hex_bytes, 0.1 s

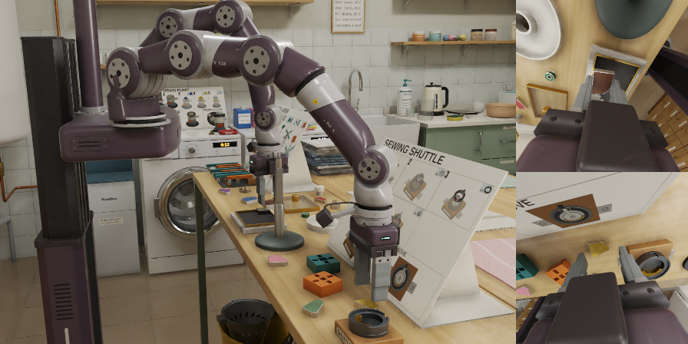R 197 411 888, -1 100 0, 24 0 -97, 60. L 24 382 1387, 0 100 1, -94 0 -33, 35. Base. Camera 461, 0 22 98, 100 2 0

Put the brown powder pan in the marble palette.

8008008008008008005C9817801840801808850FF5800800800
